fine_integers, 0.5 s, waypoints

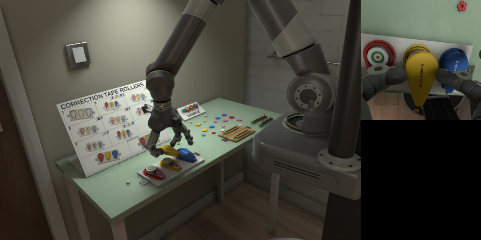R 484 174 71, 11 -9 -99, -6 -99 9, 40, tips 0 -32 158, 30 95 176, 0 31 160, -30 94 177. Base. Camera -177 801 569, 63 -67 -39, -75 -66 -7
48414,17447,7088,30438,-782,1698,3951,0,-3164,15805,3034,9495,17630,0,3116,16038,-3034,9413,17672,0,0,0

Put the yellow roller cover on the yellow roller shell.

48317,17457,4860,30384,-1624,1714,2475,0,-2757,15609,3034,9498,17649,0,2325,15731,-3034,9406,17678,5,-1,1
